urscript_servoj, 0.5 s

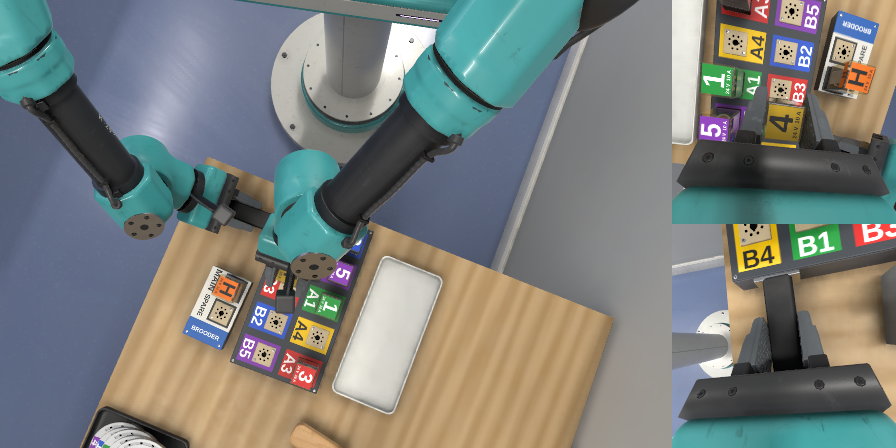R joints 3 45 107 54 33 50, 561 -124 23, 13 71 -69, 98 -20 -2, 30. L joints -21 47 96 107 -22 69, 655 -29 108, 56 -12 -82, -20 -98 1, 35. Camera 652 43 878, -11 -2 -99, -15 99 0
servoj([0.0437, 0.7911, 1.8678, 0.9441, 0.5697, 0.8752]) # right
rq_move(173) # right
servoj([-0.3588, 0.8252, 1.6710, 1.8752, -0.3812, 1.1989]) # left
rq_move(161) # left

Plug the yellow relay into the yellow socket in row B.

servoj([0.0433, 0.7916, 1.8652, 0.9332, 0.5792, 0.8958]) # right
rq_move(254) # right
servoj([-0.4292, 0.7642, 1.9060, 1.5149, -0.4004, 1.6542]) # left
rq_move(255) # left
